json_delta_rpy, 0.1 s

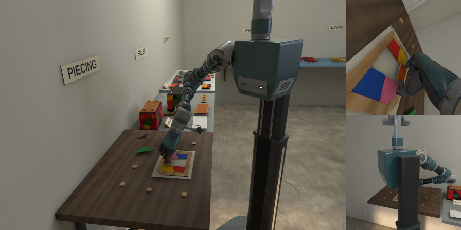R 366 -233 841, 29 -29 -91, 72 70 1, 25, tips 16 19 106, 16 74 107, 7 45 67, -9 41 59, -21 40 54. Base. Camera 885 589 1446, -53 -77 -36, -81 58 -4

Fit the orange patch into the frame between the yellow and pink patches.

{"arm": {"position": {"x": 0.2, "y": 0.3, "z": -0.1}, "grip": 0.22}}
